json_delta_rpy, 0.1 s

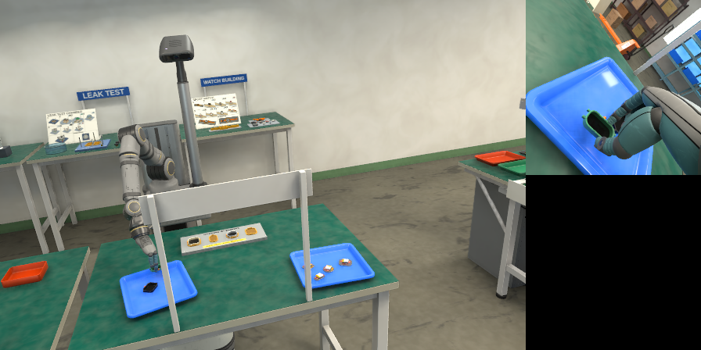R 554 -52 44, 2 1 -100, 96 28 3, 12, tips 13 20 104, 13 54 105, 5 37 58. Base. Camera 1790 105 777, -92 19 -34, 23 97 -9

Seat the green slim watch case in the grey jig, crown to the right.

{"arm": {"position": {"x": -13.8, "y": 15.6, "z": 2.0}, "rotation": {"roll": 0.0, "pitch": 0.0, "yaw": -6.8}, "grip": 0.00}}
